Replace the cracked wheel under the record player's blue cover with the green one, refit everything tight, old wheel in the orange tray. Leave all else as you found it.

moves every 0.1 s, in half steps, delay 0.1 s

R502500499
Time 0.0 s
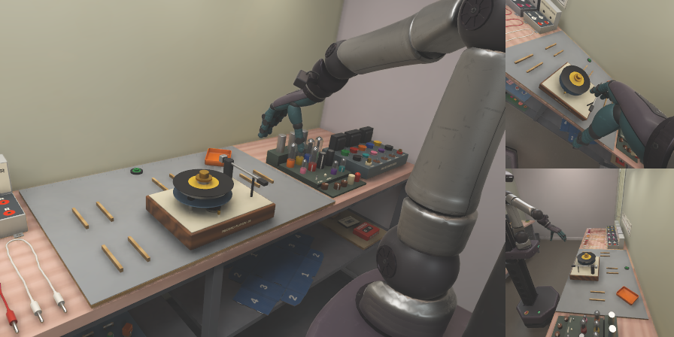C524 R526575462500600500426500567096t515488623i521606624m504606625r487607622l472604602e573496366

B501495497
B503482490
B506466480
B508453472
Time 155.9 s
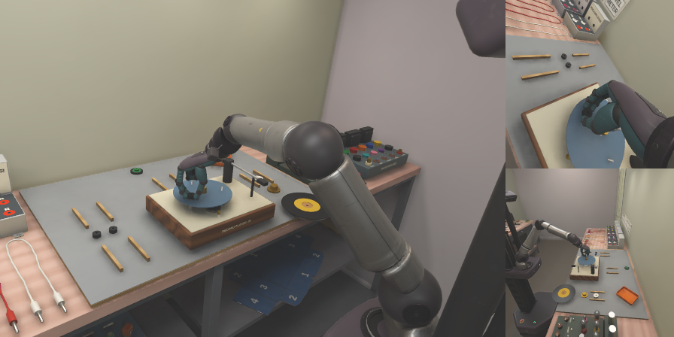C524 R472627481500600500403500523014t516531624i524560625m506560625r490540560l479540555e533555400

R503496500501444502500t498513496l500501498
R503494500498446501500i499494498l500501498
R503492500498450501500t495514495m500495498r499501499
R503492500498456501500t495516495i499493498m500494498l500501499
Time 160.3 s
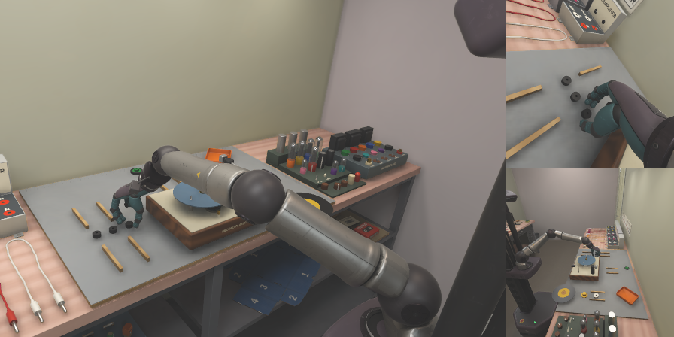C524 R430649476500600500406500534033t515523624i523571625m507571625r490541562l478540556e513581402

R503390500r500500502
R509404498501502502500i500499500r500499502l501499503
R533434486505504512500t500505499i499496499m499498499l500500501
R559456471511510522500t500502500i500498500m500498500r500499501l500500501
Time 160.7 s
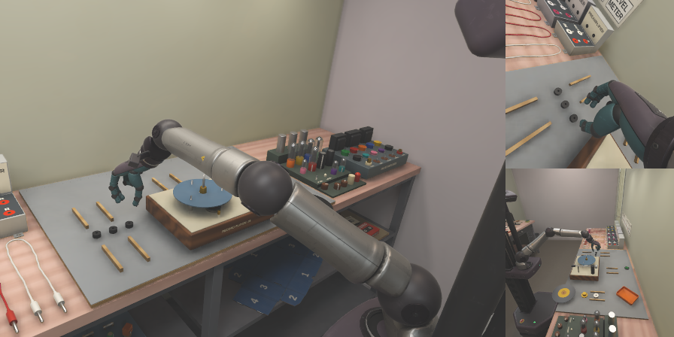C524 R430631476500600500406500534033t515523624i524571626m507571625r490541565l479539558e516577402

R587472454515514534500t500505499i500497499m500498500
R604476444519516539500t501511498i499494499m500495499r500500497l500500498e609378406
R609480446519516539500t500499500i500501500m500500501r500500501l500500501
R599486454517514533500m500501501r500500501
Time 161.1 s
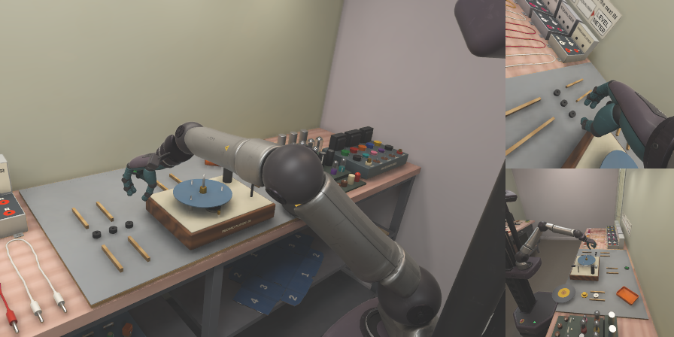C524 R441624470483598509410481540023t515529623i523566625m506568624r490540565l478539559e527560388

R584492461515512527500
R576496466514512523500t500497501e579454473
R573496465512512521500e549480443
R583496472515512524500e518506412
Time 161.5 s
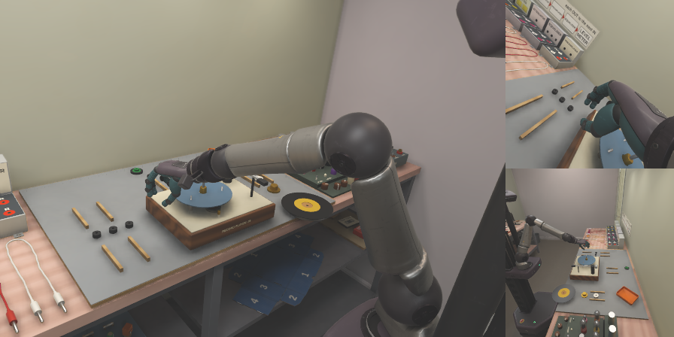C524 R456622463466592519419460544029t515525624i524569625m506569625r490540566l478539560e547545383

R598496480518510534500
R615496498523508540500
R626502523527506545500e442552449
R631510547528502547500e411556509
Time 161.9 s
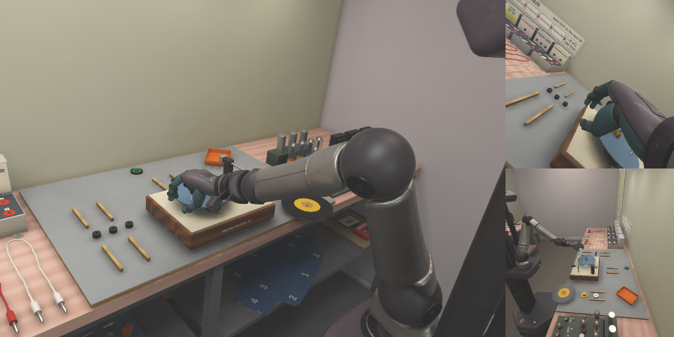C524 R471622459452582530430443544029t515524624i524569625m506569625r490540566l478539560e548548368

R629520564529500544500e386566569
R628524573527498542500e377574624
R624526571526498541500e383586663
R615530569526496541500
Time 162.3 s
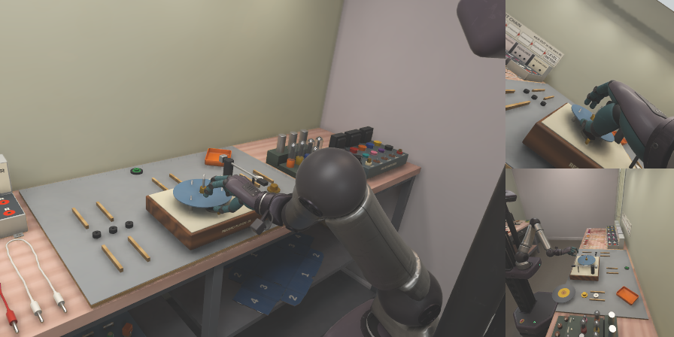C524 R491623468433561543448421533029t515524624i524569625m506569625r490540566l478539560e532558374

R571534563524496538500
R525538555520496533500
R498528535512498524500
hold
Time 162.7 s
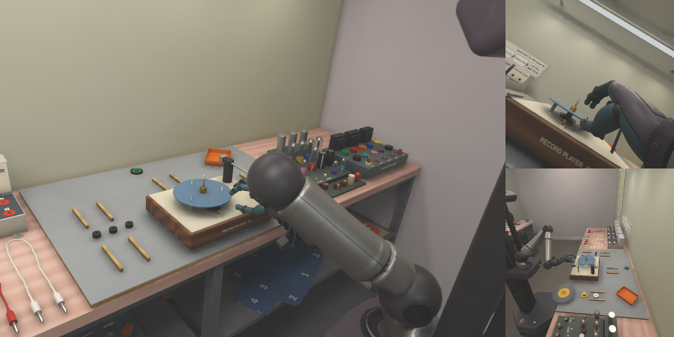C524 R504627480422538549467408520029t515524624i524569625m506569625r490540566l478539560e518573402

R501504504
hold
hold
hold
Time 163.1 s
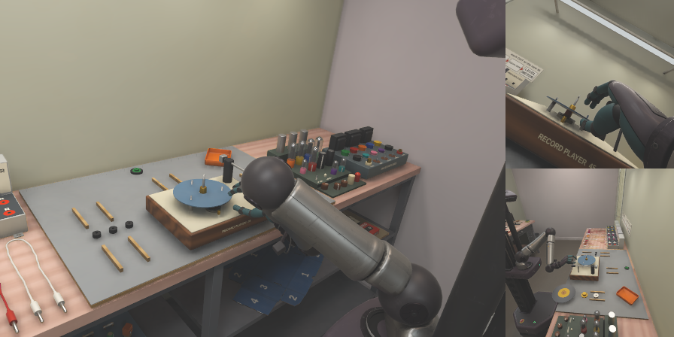C524 R503629482420533550472405517029t515524624i524569625m506569625r490540566l478539560e516577407

hold
R491498508
R480498514501500502500
R471498519
R470500520501502502500
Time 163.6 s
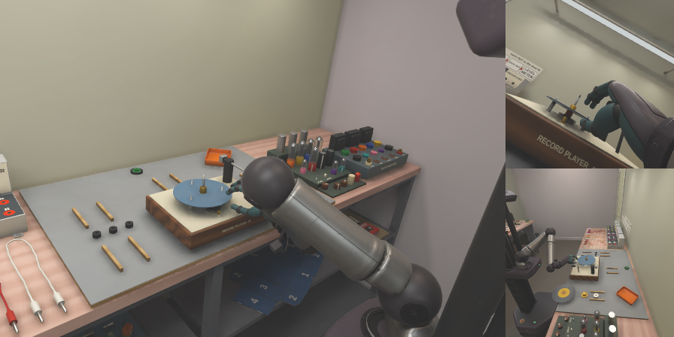C524 R501629483420532550472405517029t515524624i524569625m506569625r490540566l478539560e516577407

R470498520
R468498521500504503500
R468498521
R468500521e495508494
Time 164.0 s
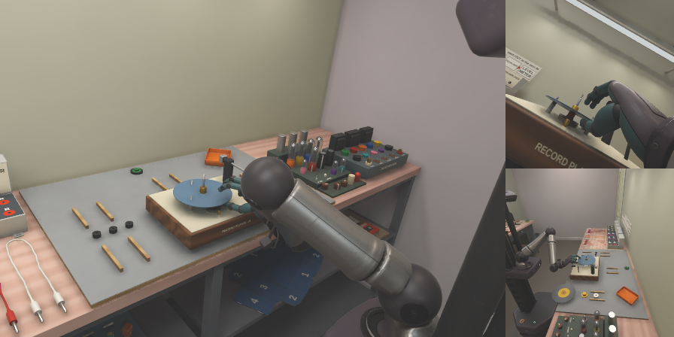C524 R495629487420531551474405517029t515524624i524569625m506569625r490540566l478539560e516577406

R469500518500502500500
R470500517501502502500t500506500i500496500m500495500
R482502513
R492504506503502503500t500502500i500496500m500495500
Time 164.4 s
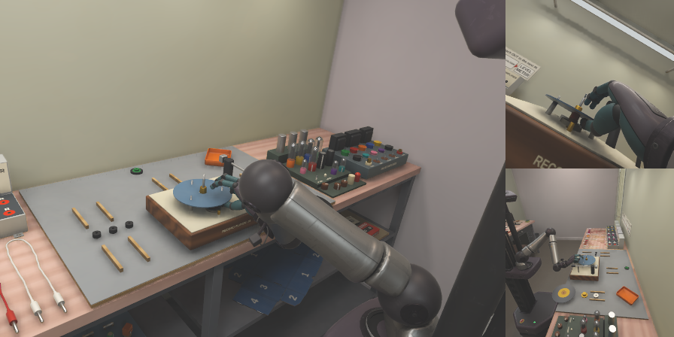C524 R489629490420531552474405517024t515527625i524567625m506566625r490540566l478539560e516578405

R501506502504502505500t500498500i500496500m500495500
R503504500504500505500i500496500m500495500
R503504500i500495500m500494500
Ri500495500m500494500
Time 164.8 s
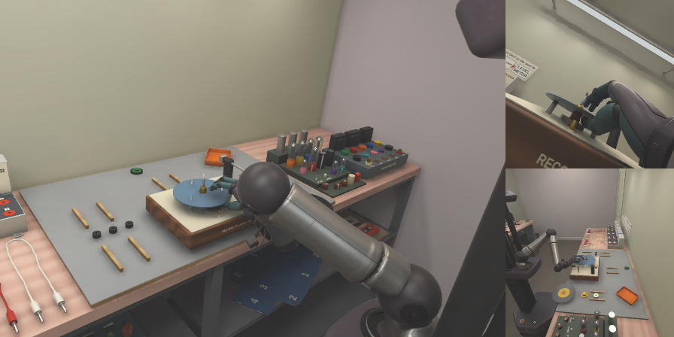C524 R489630491420528553477404515017t515529624i524562625m506560626r490540566l478539560e515579406

Ri500495500m500494500
Ri500495500m500494500
Ri500495500
Ri500495500
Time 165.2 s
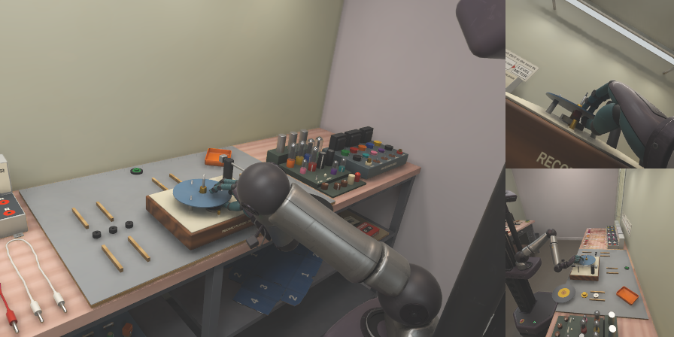C524 R489630491420528553477404515009t515529624i524556625m506552626r490540566l478539560e515580407

Rt500503500i500499500m500498499
Rt501509499i499497499m499496498r500500499l501500498
Rt501515496i498495497m499493496r500500497l501500497
Rt501517495i498493497m499492496
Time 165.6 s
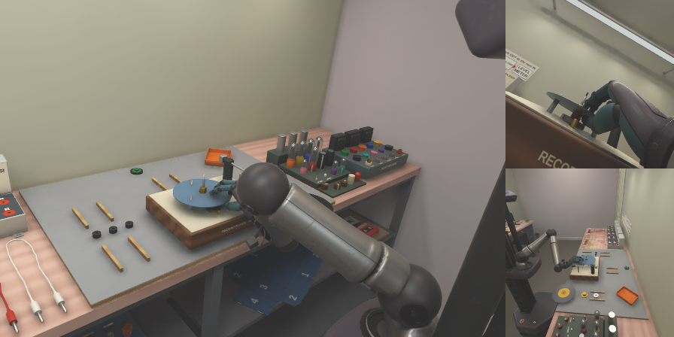C524 R489631491420528553476404515002t515534624i523551625m506549625r490540565l479539559e515580407

Rt501514495m499492496r500500497l501500497
Rm499491496r500500497
Rt501514495i499495498r500500497l501500498
R503498500500500503500r500500497l500500498
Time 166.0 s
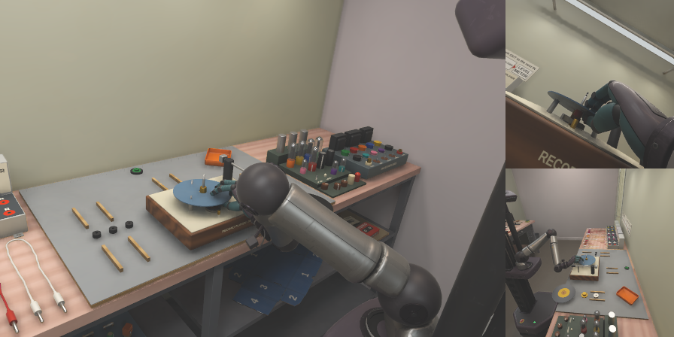C524 R489631491420528553477404515000t515535623i523549624m504548625r490540561l479539556e515580407

R504494499502500506500l500500498
R504490499506500510500r500501497l500500498
R504486499509500514500
R504484499511500517500l500501498
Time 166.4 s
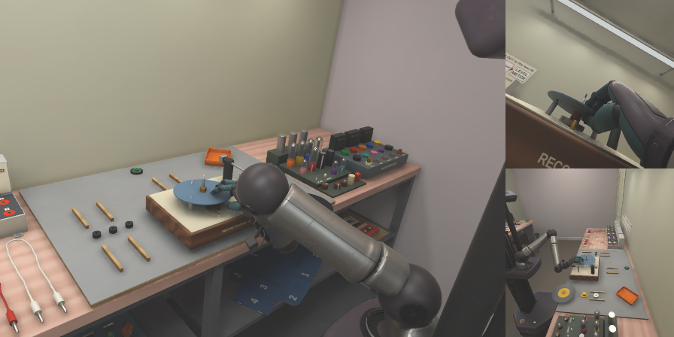C524 R489630491419524553480403513000t515535624i523549624m504548625r490540558l479539553e515581408

R504480499513500518500
R506474498512500521500r499501499l500501499
R506464498511500517500
R506456498507500512500
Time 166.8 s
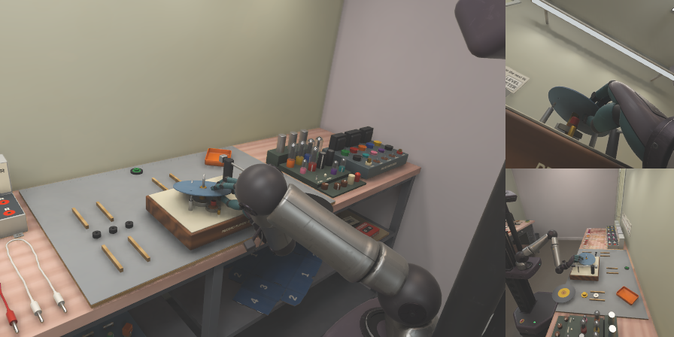C524 R489626491417511555491401506000t516535624i523550624m504546624r490541557l478541551e514582410

R503444497505500509500t500515495i499494498m501495497r500502499l500501499
R506436498e515462477
R506432498
R509434498501500502500
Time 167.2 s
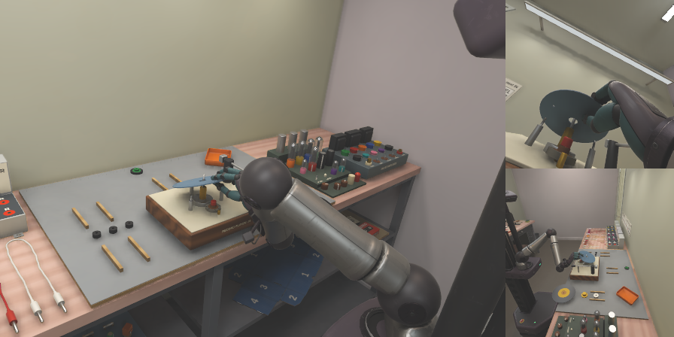C524 R489617491417506555495400504000t515535624i523549624m505547625r490543556l478542551e516578409

R506454498501500502500
hold
hold
hold
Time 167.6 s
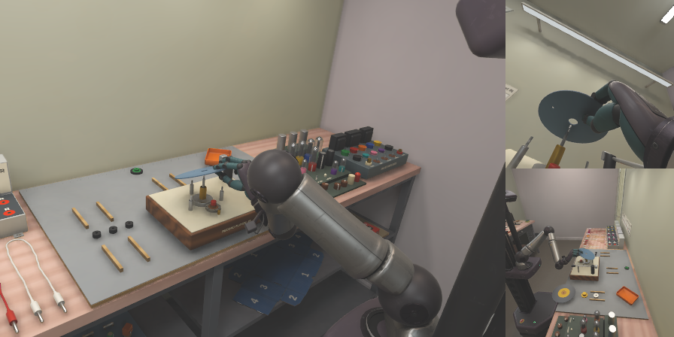C524 R490610490417505555496400503000t515535624i523549624m505547625r490543556l478542550e519573406

hold
R488486476501502502500
R472478448501506502500t499514495i498494497
R457480411500508500500
R453490388500510500500e522460398
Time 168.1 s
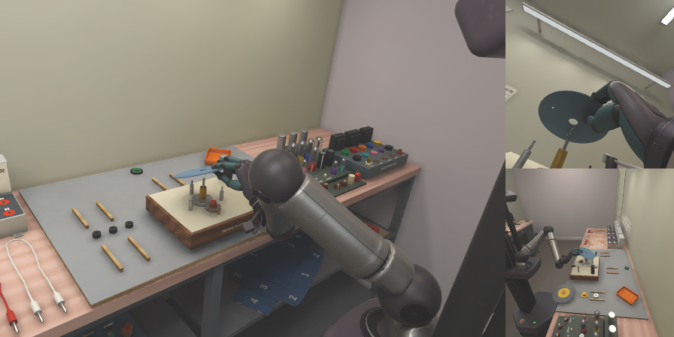C524 R487608487417505556496400503000t515535624i523549624m505547625r490543556l478542550e520570402

R450498375500510500500e527466394
R451500369500510500500e531470396
R451500369500510500500
R451502369498510501500
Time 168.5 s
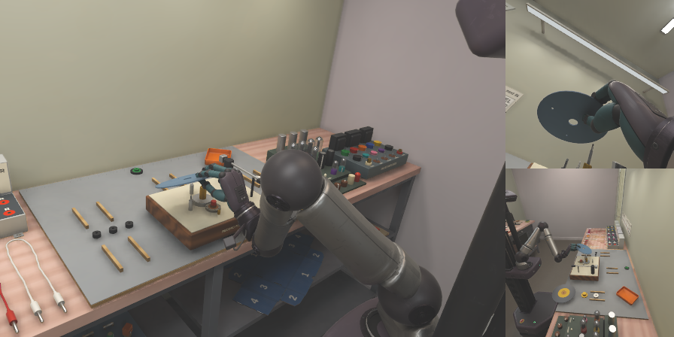C524 R479607467421505561496400503000t515535624i523549624m505548625r490543556l478542550e524564385

R449502368500508503500
R448506369501508502500
R452518374500508500500
R457536383500510500500m500492495e506522435
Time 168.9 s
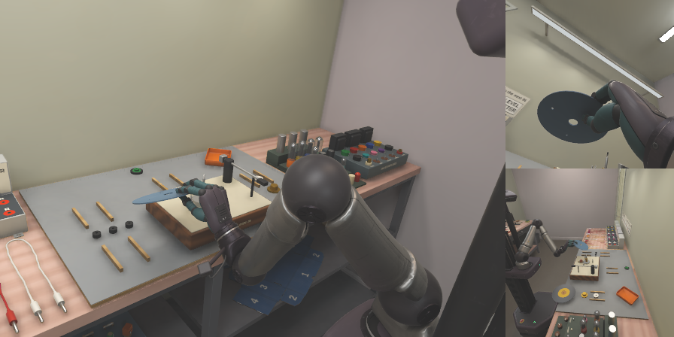C524 R470608445424505565497400503000t515535624i523549624m505548625r490543556l478542550e531560371

R467560405500508500500
R477580428501506502500
R488596458500504500500m502491494
R495604473500504500500
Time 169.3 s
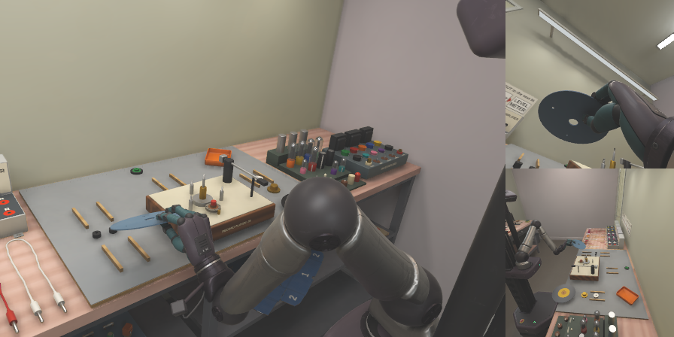C524 R464617427428505569496400504000t514535624i523549624m503547625r490543556l478542550e530565361

R499608483
R501608486e450604471
R501598489501502502500e463606458
R502582490501502502500e477600451
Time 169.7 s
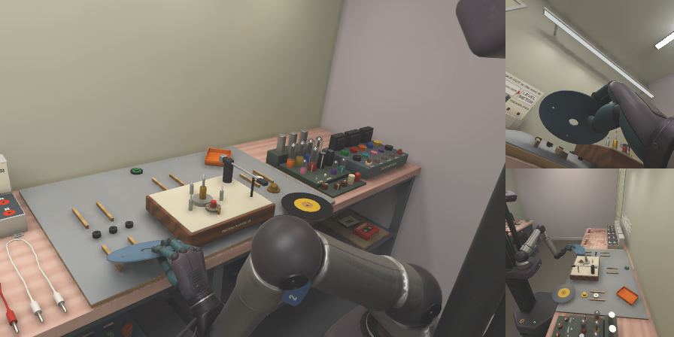C524 R463635424429505570496400504000t514535624i523549624m502547624r490543556l478542550e520581358

R502562493e488578458
R503546497503502503500e492566468
R502536499e495558475
R500532500505500503500e495556481
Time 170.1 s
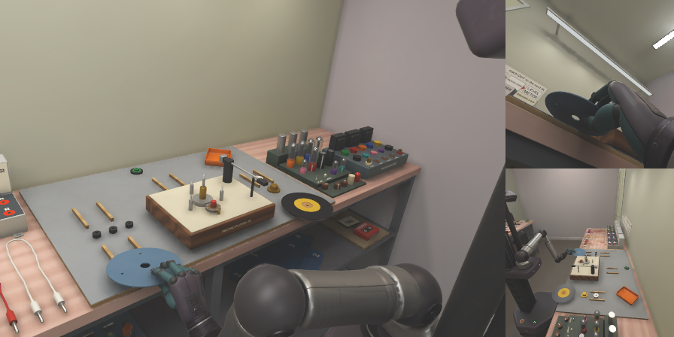C524 R463648422430504571497400503000t514535624i523548624m503546624r490543556l478542550e517596351

R500532500505500503500e496556483
R501530502505500503500e497554484
R501522502t499515495m502492496e498538488
hold
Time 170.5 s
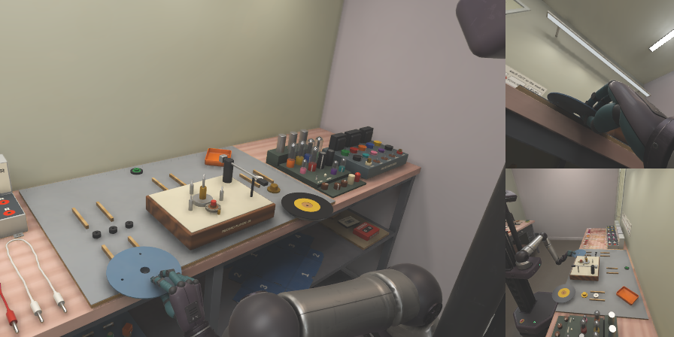C524 R462654422430500571499400500000t514534624i522548624m503546623r490543556l478542550e516606347

R503502500m501493497
Rm499496498
hold
Rm500494497
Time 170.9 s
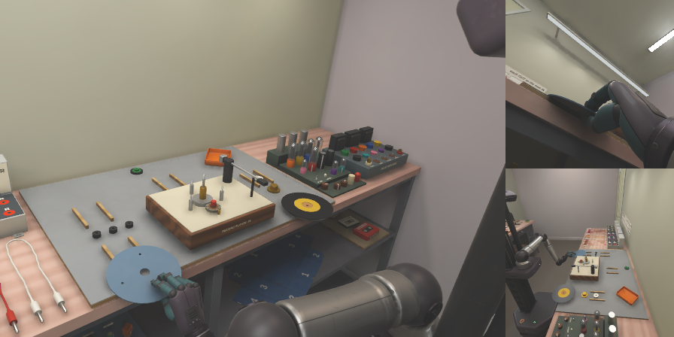C524 R462655422430499571500400499000t514534624i522547623m505547624r490543556l478542550e516608347

hold
hold
hold
hold
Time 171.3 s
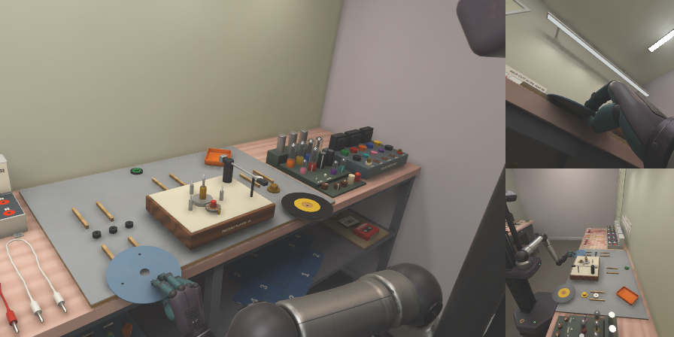C524 R462655422430499571500400499000t514535624i522548623m505548624r490543556l478542550e516608347

R501498502498500501500t500508497i499498499m500497498
R501498502497500505500t501500500i500499500m500499500
Rt500498500i500502500m500502500
Rt500496500i500504500m500504500
Rt500491500i502516501m499517500r500499502l500499501
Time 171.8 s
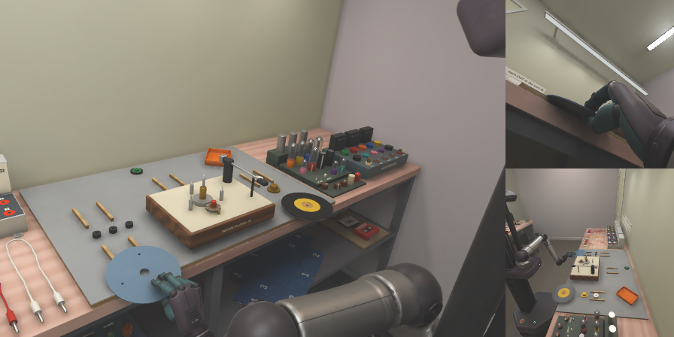C524 R462655422430499571502400500001t514533624i522548624m505548625r490543556l478542550e516608347

Rt501489500i501518501m500520500r500498505l500499503
Rt501495500i501514501m501515500r500499504l501498506
Rt501500500i500507501m501506501r500498506
Rl500500502
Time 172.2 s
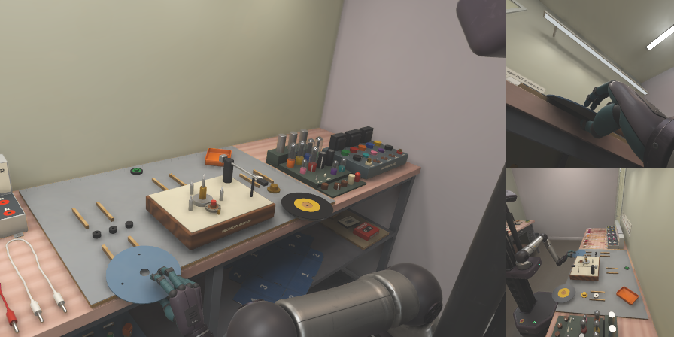C524 R462655422430499571502400501029t515523624i524566625m505568625r490542560l478540554e516608347

R506498498499500498500r500499504l500500502
R525502489498494494500l501499502
R546506477497486490500r500500502l501499503
R566510466496480485500e535506448
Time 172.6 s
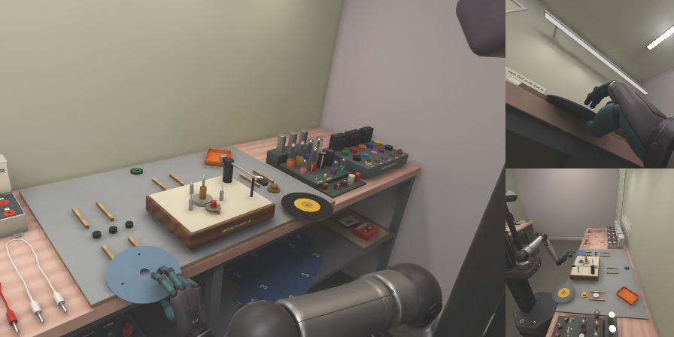C524 R463655422429500571501400501029t515525624i524568625m506569626r490540565l478539558e516607347

R570508462494480484500e543500436
R560490463488492479500
R543466467479506478500e547390482
R514438473470526476500
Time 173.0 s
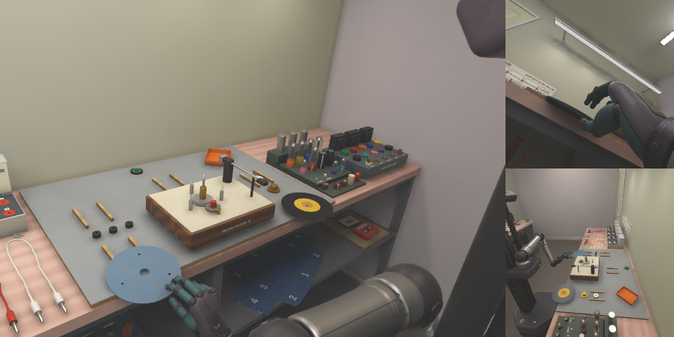C524 R474657416423510563491401504029t515525624i524568625m506569626r490540566l479539559e522606338

R491418479464540475500
R476404486460552474500
R471400496457556473500
R470404514454558476500
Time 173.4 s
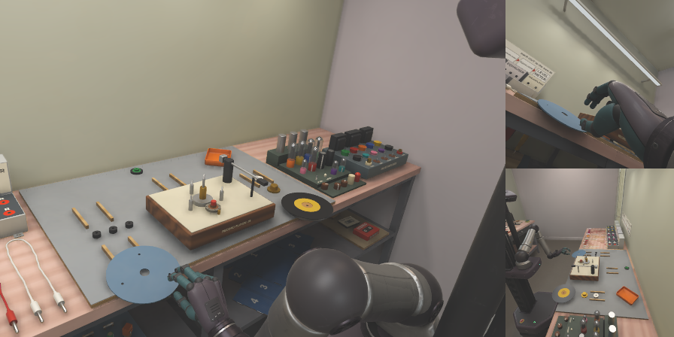C524 R475646412440533573480406526029t515525624i524568625m506569626r490540566l479539559e534574343

R475410539452560480500
R480420569452562486500
R485430591453562490500
R488436607455564493500
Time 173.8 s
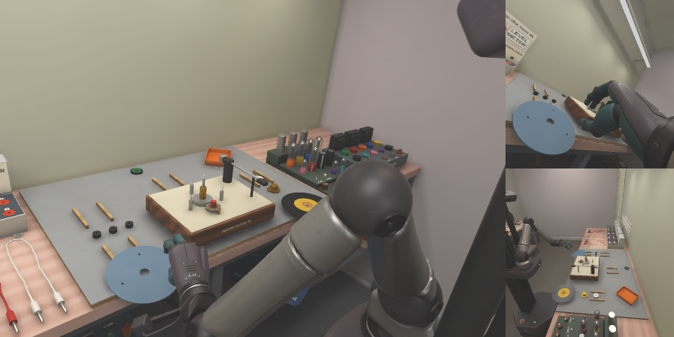C524 R471631417472560575484420558029t515525624i524568625m506569626r490540566l479539559e546553359

R488440614455564496500
R495442619455564499500
R503446625453562500500t500496500i500504500m500504500
R523456637450558505500t500493500i500508500m500507500e471504581
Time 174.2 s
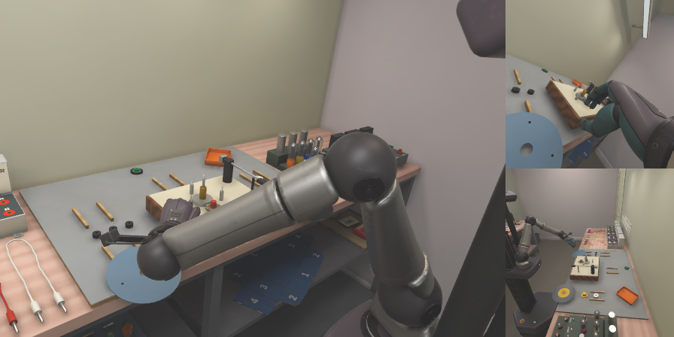C524 R470622435501579561509439579029t515525624i524568625m506569626r490540566l479539559e543550373

R542466647446554514500e485500588
R561476657445550522500e500494597
R571480660445546528500e508494606
R572488651451542528500e511498610
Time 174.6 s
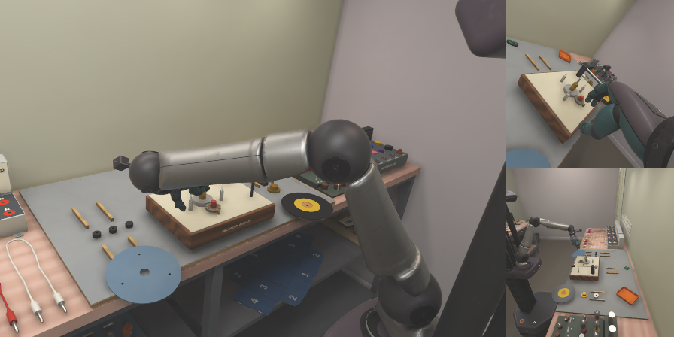C524 R475616459512594531539467586042t515518624i524576625m506576626r490540566l479539559e540550388

R566496635456538526500e515504618
R556512604469534518500e516508607
R547530575479530512500e515512589
R532532541490520506500e509510558
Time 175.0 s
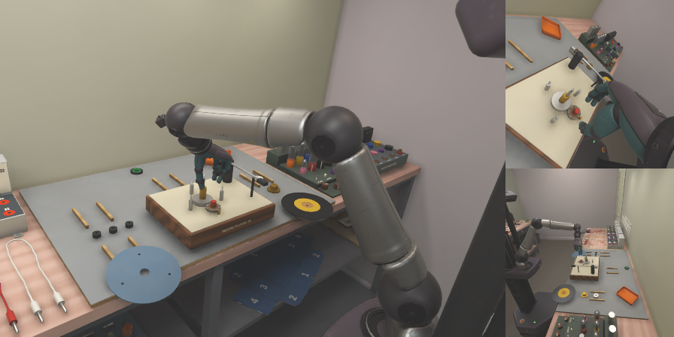C524 R485616482501600503562497578043t515518624i524576625m506576626r490540566l479539559e542550407

R518520519
hold
hold
hold
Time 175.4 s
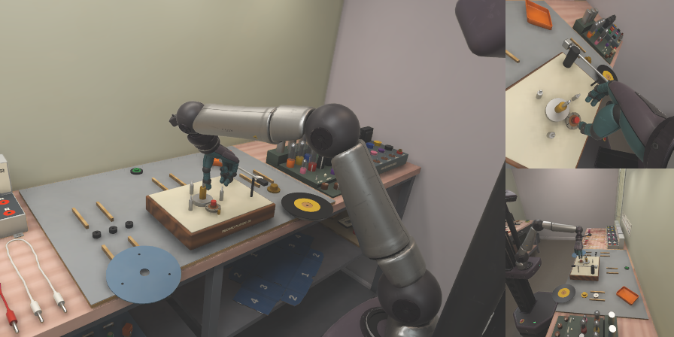C524 R489620487499600498569502573043t515518624i524576625m506576626r490540566l479539559e543551414

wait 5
R503524497e502502512
R503546497501502502500e501506517
R503560497
R502554499
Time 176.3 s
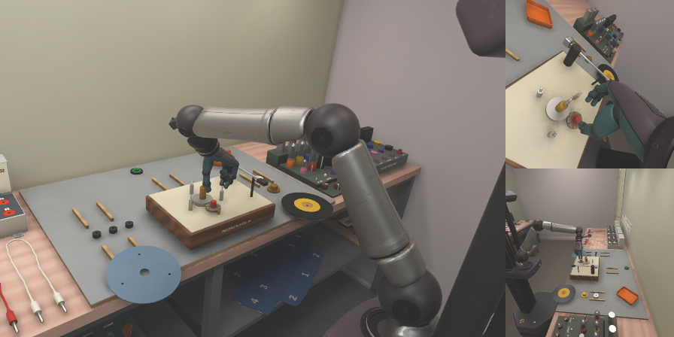C524 R489623487499600498569502573043t515518624i524576625m506576626r490540566l479539559e544551416

R503544500
R504536502
R508530504
R508524504
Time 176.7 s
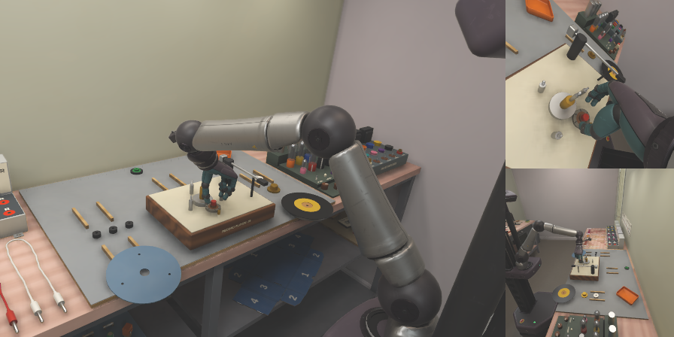C524 R489632487498600499569502572043t515518624i524576625m506576626r490540566l479539559e542553417

R507520502
R504520502
R503524500
R503530500t500500501
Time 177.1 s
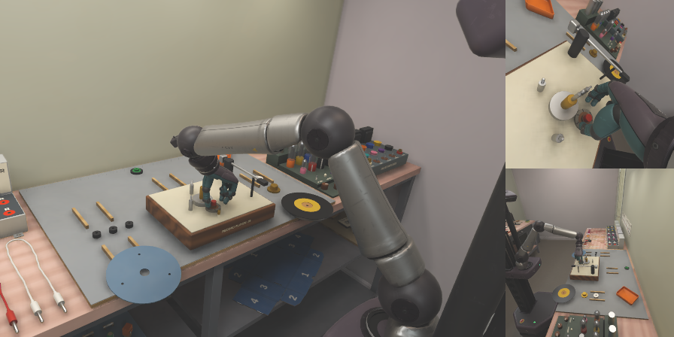C524 R490635487498600499569502572043t515518624i524576625m506576626r490540566l479539559e542553418

R502530499
Rt501500501
hold
Rt502500501
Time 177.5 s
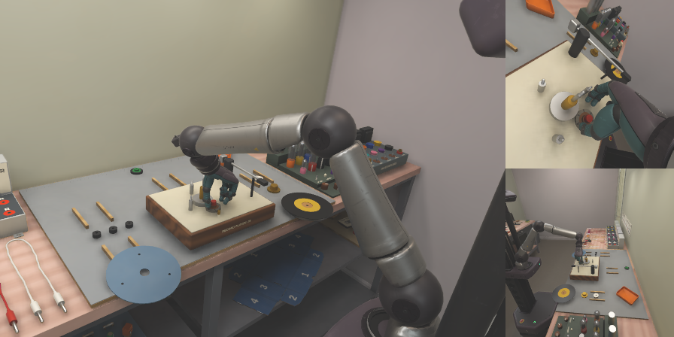C524 R490635488496600498569504572044t514517624i524576625m506576626r490540566l479539559e543553418

hold
R503526497
R503514497
R503498497t503500502
R500488497
